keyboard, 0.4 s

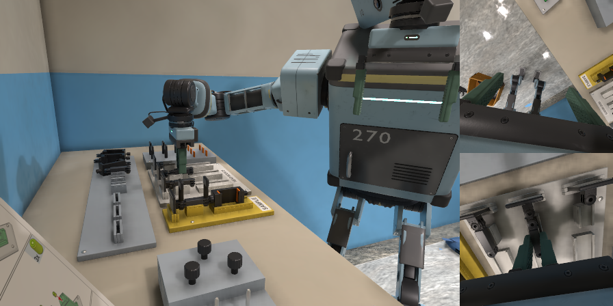R -130 261 774, 0 100 -1, -36 0 93, 14. L 271 51 463, 0 100 0, -87 0 49, 110. Base. Camera 300, 1 27 96, 100 -2 0

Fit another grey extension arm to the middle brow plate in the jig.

R> a6 f1 s2 x14
